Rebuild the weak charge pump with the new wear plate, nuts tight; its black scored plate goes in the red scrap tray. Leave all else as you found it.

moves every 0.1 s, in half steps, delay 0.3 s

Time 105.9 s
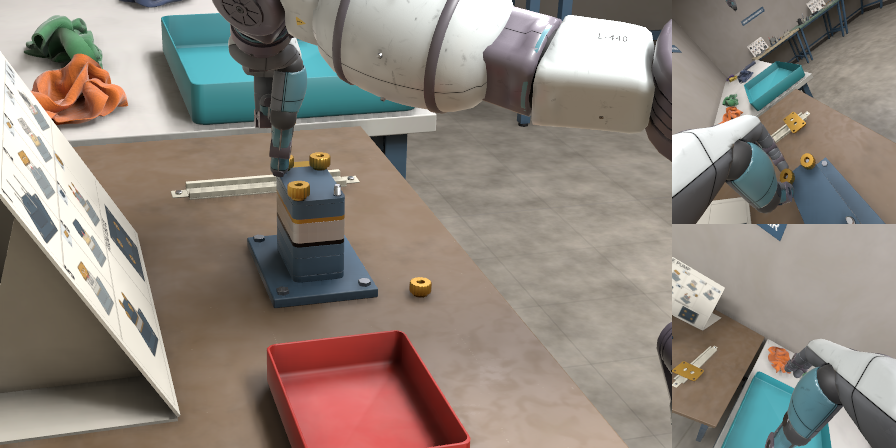C524 R517539702500600499401500488119t521486652i530630654m506630655e634481778 L487616560501600499526499404007t520462653i524424655m509446582e589574485

L504500502501412502500t504484496i502514496m500499499e545550506
L504500502500422503500t502493498i501506498
L502498503500436503500t499500500i501500500m500501501
L502498503500460503500t500501500i500499500m500501501
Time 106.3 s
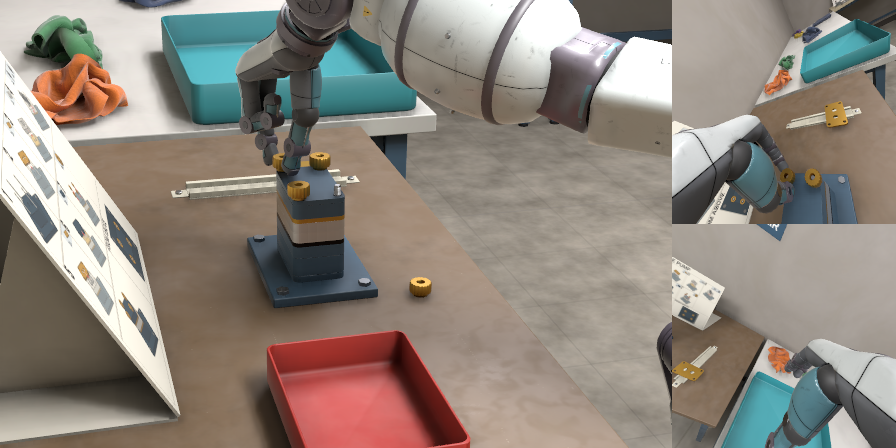C524 R517538701500600500401500488119t521486652i530630654m506630655e634481778 L488616559501600500578499438008t520462653i524423655m509444579e600581481

L502498503498482501500
Lt501500500i499499500
Lt501501500i500499500
Lt501504500i499496500
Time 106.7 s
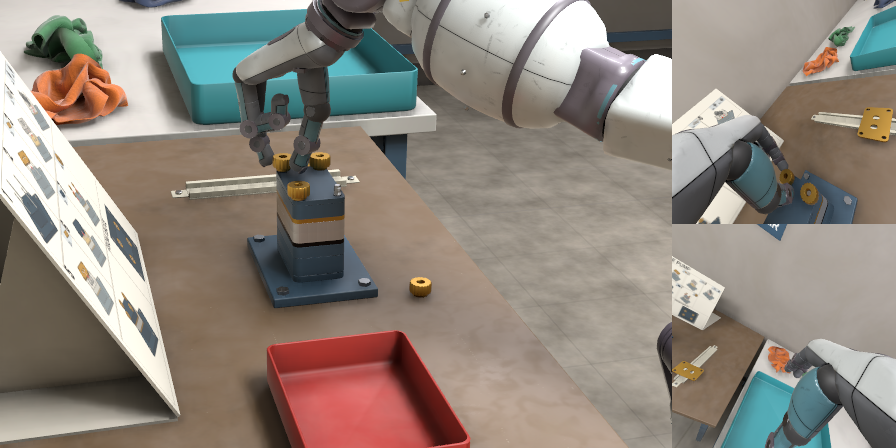C524 R517538702500600500401500488119t521486652i530630654m506630655e634481778 L488616560500600500594500465010t519464653i524421655m509445580e602585483

Lt501505500
Lt501502500m500500502
Lm500500507
L500502500500518500500m500501509
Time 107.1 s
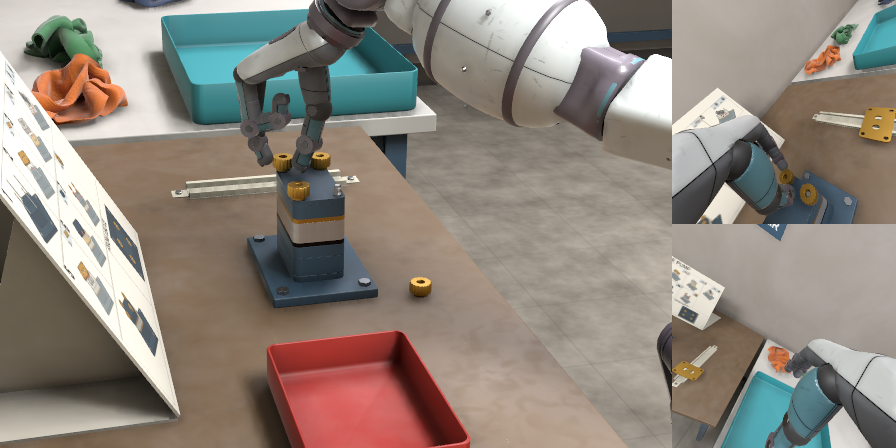C524 R517538702500600500401500488119t521486652i530630654m506630655e634481777 L488615560500600500594500465015t520468653i523418655m509445580e602585483

L497502500500542500500m500500505
L497500500500566500500m500500503e481462479
L497500500502582499500m500500503
L497498500502588499500t501500500m500500503
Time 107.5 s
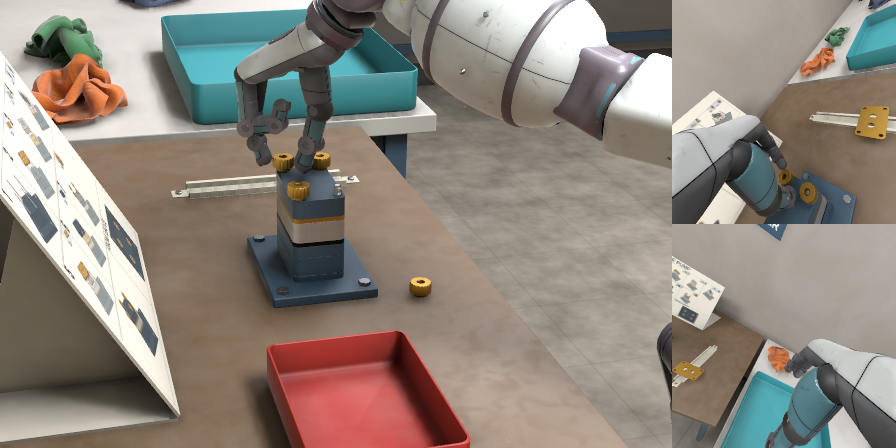C524 R517538702500600500401500488119t521486652i530630654m506630655e634481777 L488616560500600499590500457015t521468653i523417655m509446587e602585483

L496498501502592499500m500500503
L497498502502594499500m500499503
L498500504502600496500
L498498504500604497500t500498500i500503500
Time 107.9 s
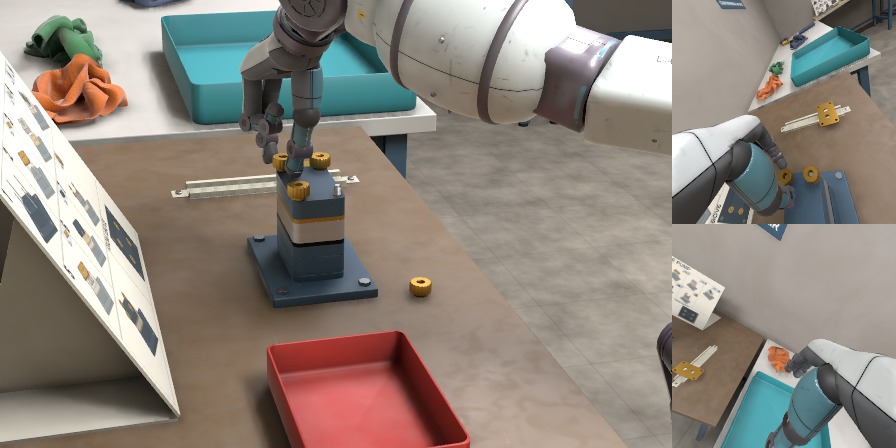C524 R517538702500600500401500488119t521486652i530630654m506630655e634481777 L488616560499600499545499411015t521468653i523417655m509446591e594577482

L498498504500608497500t500495500i501506500
L500498503499606498500i501506500
L501498504498590497500t500495500i501506500
L500498503498570497500t500500499i500502500e443460554
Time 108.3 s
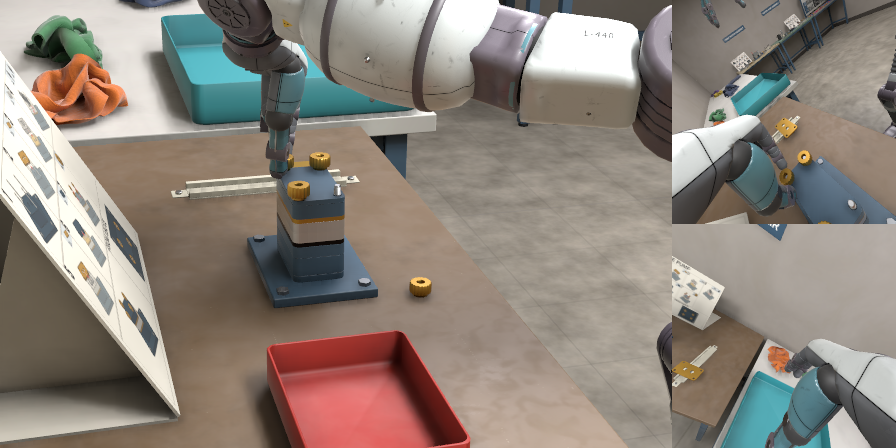C524 R517538702500600500401500488119t521486652i530630654m506630655e634481777 L488616560499600500475500403012t521466653i523420655m509445593e579571494

L501498502498542497500t500494498i501508497m500500498
L500498500499514498500t501487497i502513496m500501496
L500500497499484498500t501484496i503517495
L500498497499462498500t502484496i503515495m500500496
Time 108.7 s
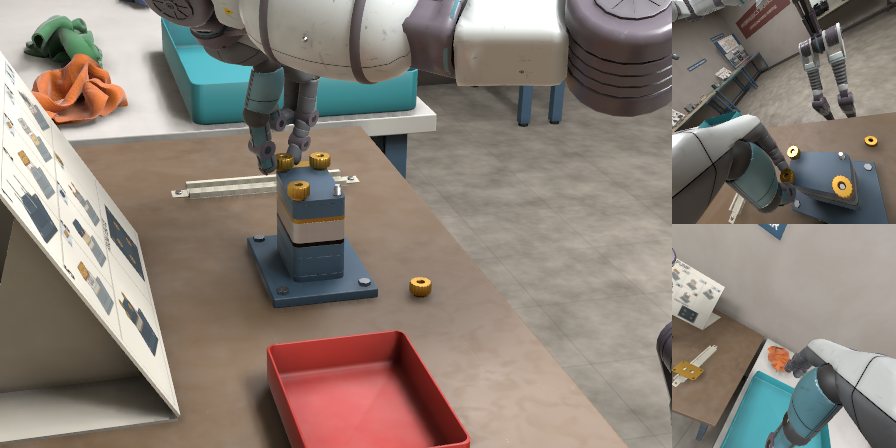C524 R517539702500600500401500488119t521486652i530630654m506630655e634481777 L488616561499600501430500428009t522464653i523423655m509445593e568564504

L500500497498436501500t502484496i502516495m500500496
L500500497498418501500t504484496i502516495m500500496
L501500494501408502500m500500496
L501500494503408500500e576530431
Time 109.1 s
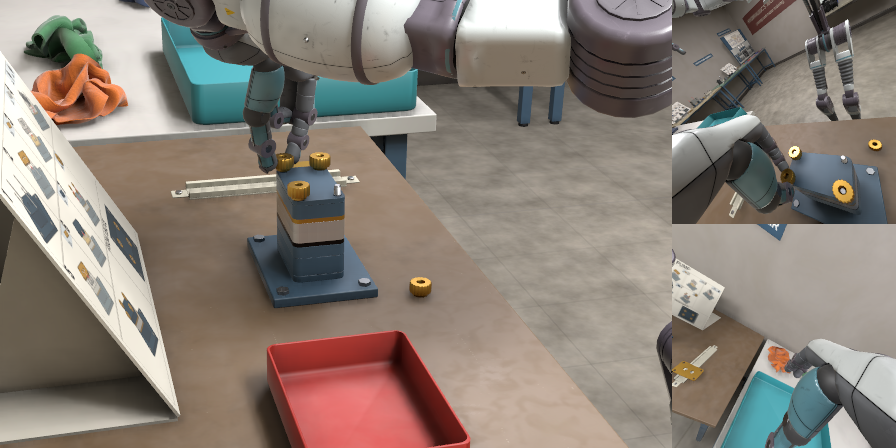C524 R517539702500600500401500488119t521486652i530630654m506630655e634481777 L488616561500600500443500417007t519462653i524424655m509446588e570565502

L502500496504408502500t505484496m500500496
L502500496502408503500
L503500498502408503500m500500497
L503500498501410502500m500499498
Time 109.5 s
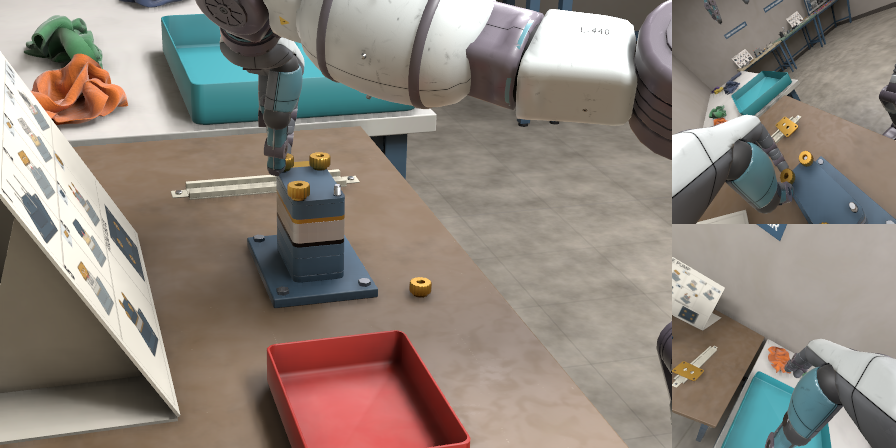C524 R517539702500600499401500488119t521486652i530630654m506630655e634481778 L487616560501600499504499400007t519462653i524424655m509446583e582572490

L504500499501412502500e554544491
L503500500501412504500t504487497i502514496m500499499
L503500500501422504500t502494499i501506499
L504498502500438503500t500500499i500499500m500501501
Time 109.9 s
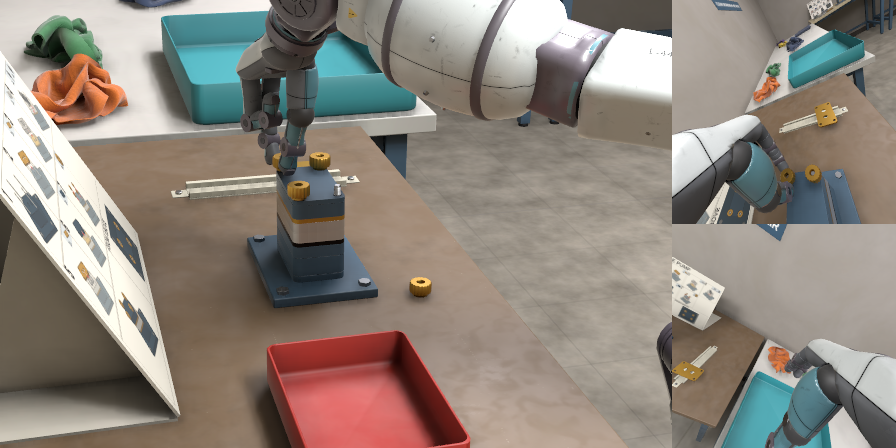C524 R517538702500600500401500488119t521486652i530630654m506630655e634481778 L487616560501600499569499427007t520462653i524424655m509445580e597578481

L501500502500462503500t500501500
L500500503
Lt501500500i500499500
L501500502500500500500t501501500i500498500
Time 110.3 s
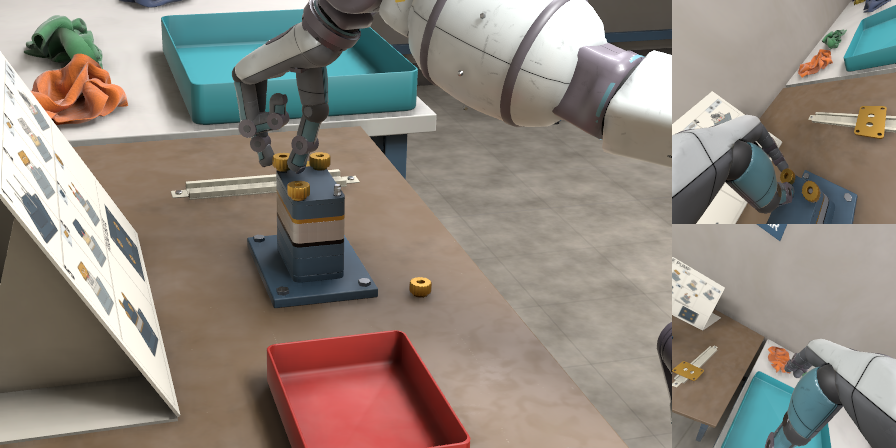C524 R517538702500600500401500488119t521486652i530630654m506630655e634481777 L488615559500600500592500462009t519463653i523422656m509445580e601584482

Lt502504500i499494500m500500502
Lt502505500
Lt502503500m500500508
L500500500500502500500t501500500i500499500
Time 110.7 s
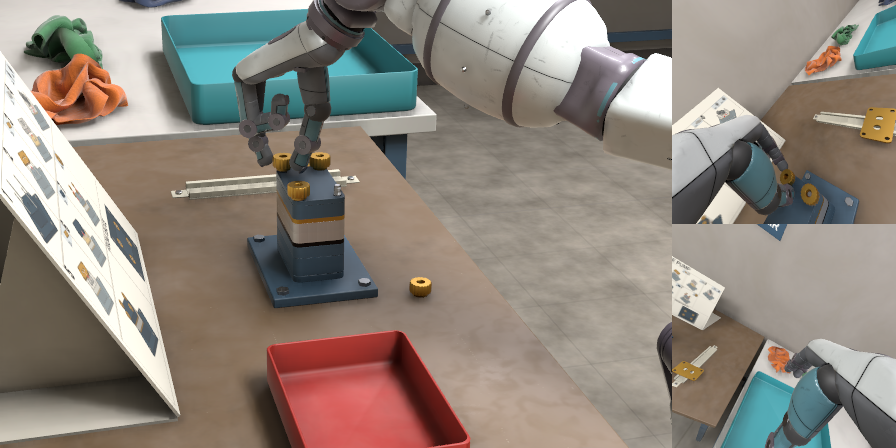C524 R517538702500600500401500488119t521486652i530630654m506630655e634481777 L488615560500600500594500465011t519465653i523421655m509446580e602585483

L500500500500520500500m500500504
L498500501499546498500m499500503
L498500501499568498500t500499500
L498500501502582499500m500500503e471460489
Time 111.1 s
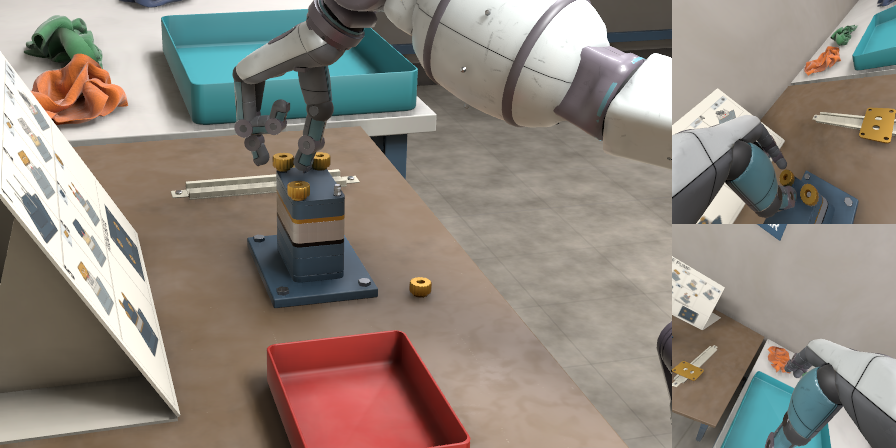C524 R517538702500600500401500488119t521486652i530630654m506630655e634481777 L488615560500600500593500463017t521468653i523416655m509446588e602585483

L498500501502588499500m500500503
L497498500502592499500
L500498503502594499500
L498498504502600499500m500499501
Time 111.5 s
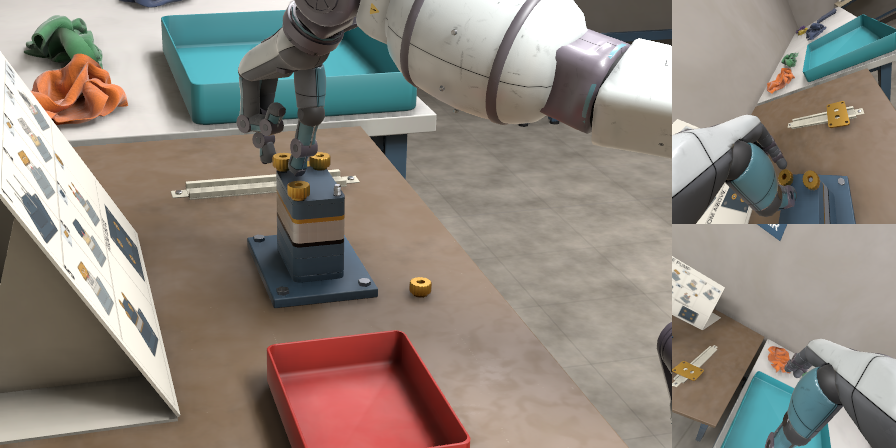C524 R517538702500600500401500488119t521486652i530630654m506630655e634481777 L488616560500600499558499419016t521467653i523416655m509446591e596577481

L498498504500606497500t500499500i500504499
L498498504499608496500t500496500i500507499
L501498504499604496500t500496500
L501498504498590497500t500496500i500504500
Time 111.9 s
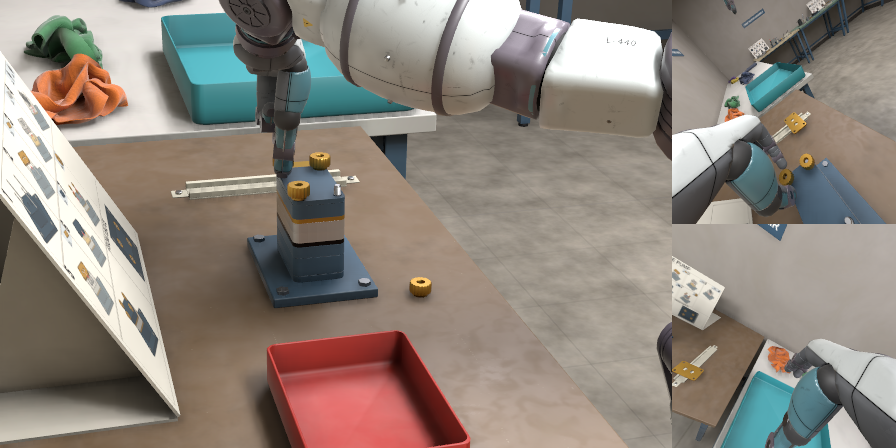C524 R517538702500600500401500488119t521486652i530630654m506630655e634481777 L488616560498600500491500400015t521467653i523417655m509446593e583572490

L500498503499568498500t500501500i500503500
L501498502499538498500t500497499i500502499
L502498499496510498500t501490498i501507498m500500497
L500500497496482498500t501484496i502512496m500501496
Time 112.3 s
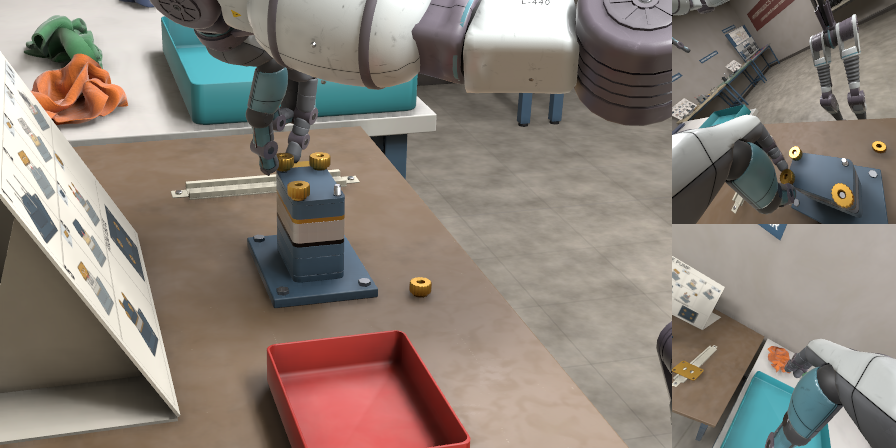C524 R517539702500600500401500488119t521486652i530630654m506630655e634481777 L488616561499600501434500425011t521465653i523422655m509445593e569566503

L499500498499460498500t501489497i501509497m500501496e524510469
L500500497500436500500t502488497i501510497m500500496
L500498497501418502500t503487497i502511497m500500496
L500498497501408502500t503485496i502513496m500500496
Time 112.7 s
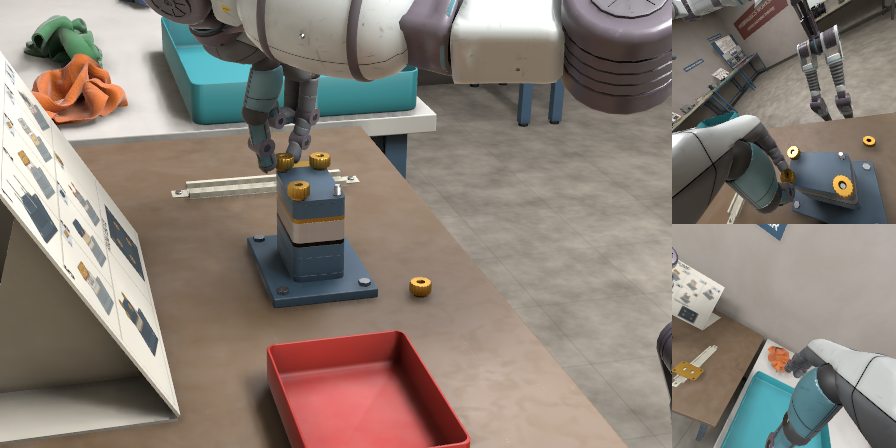C524 R517539702500600500401500488119t521486652i530630654m506630655e634481777 L488616561500600500437500423007t520463653i524424654m509446590e569565504

L502498496501406502500m500500496
L502498496501406502500t504484496i502514496m500500496e577526436
L503498498502408503500m500500496
L503498498502410503500
